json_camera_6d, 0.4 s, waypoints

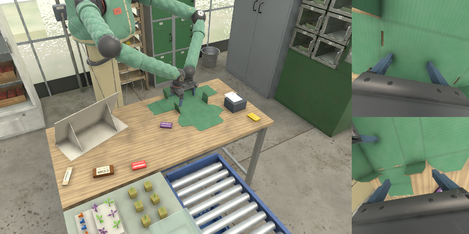R 1 -121 1783, -7 69 72, 49 65 -58, 110. L 93 -164 1978, 0 78 63, -87 31 -38, 89. Base. Camera 1135, 0 -78 -63
{"right": {"position": [0.001, -0.121, 1.783], "rotation": [0.870, -0.311, 0.383, 0.489, 0.651, -0.581], "gripper": 0.110}, "left": {"position": [0.093, -0.164, 1.978], "rotation": [0.493, 0.548, -0.676, -0.870, 0.313, -0.381], "gripper": 0.089}, "base": [0.000, 0.000, 0.000]}

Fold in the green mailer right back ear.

{"right": {"position": [0.003, -0.098, 1.804], "rotation": [0.864, -0.317, 0.391, 0.498, 0.649, -0.576], "gripper": 0.110}, "left": {"position": [0.092, -0.155, 1.988], "rotation": [0.491, 0.552, -0.675, -0.871, 0.324, -0.368], "gripper": 0.090}, "base": [0.000, 0.000, 0.000]}
